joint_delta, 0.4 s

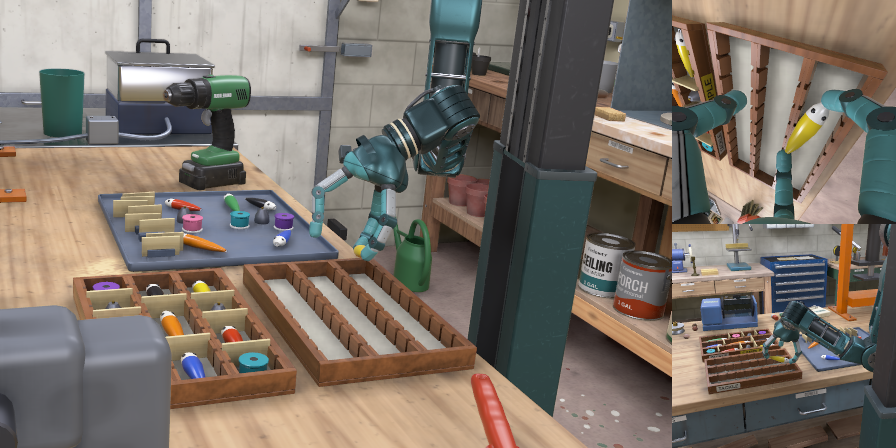R joints -76 -1 123 -55 -92 -110, 292 300 82, 34 20 -92, -94 15 -31, 83, tips 0 -49 152, 43 25 152, -43 25 152. Torso joints 770. Base. Camera 538 1486 490, -18 -94 -30, -98 16 8

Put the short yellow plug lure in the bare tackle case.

R448501440476577379485t500500500i493496499m507496499 B500500500
